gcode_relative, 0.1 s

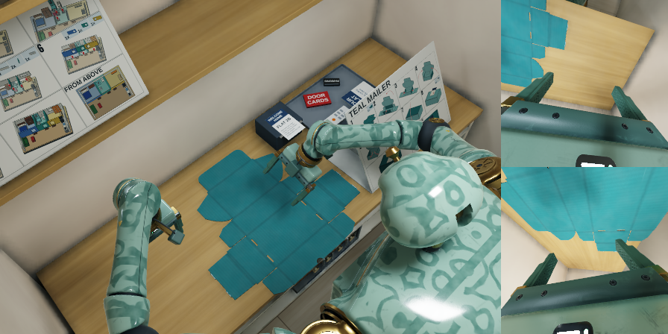R 470 -80 169, 24 49 -83, -96 2 -27, 110. L 481 304 324, 0 0 -100, 0 100 0, 110. Base. Camera -65 446 1365, 44 -35 -83, -67 -74 -5

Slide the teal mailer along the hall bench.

T1 G91 G1 X-9.3 Y-6.7 Z-8.7 A-2.0 B2.8 C-0.2 S110.0
